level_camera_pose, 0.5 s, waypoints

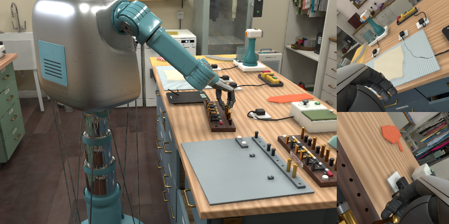R 265 575 1488, 10 98 -19, 96 -4 26, 2, tips 14 37 124, 24 55 125, 6 54 125. L -233 409 1930, 0 100 0, -84 0 -54, 60, tips 15 -9 125, 21 -84 126, 4 -85 125. Base. Camera 632, 0 37 93, 100 0 0
R566644622510598481596496526002t500500500i500500500m500500500 L442602732500600500416500446060t500500500i500500500m500500500 B500500500

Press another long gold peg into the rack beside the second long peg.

R566640621509598481596496526015t500492500i501508500m500509500
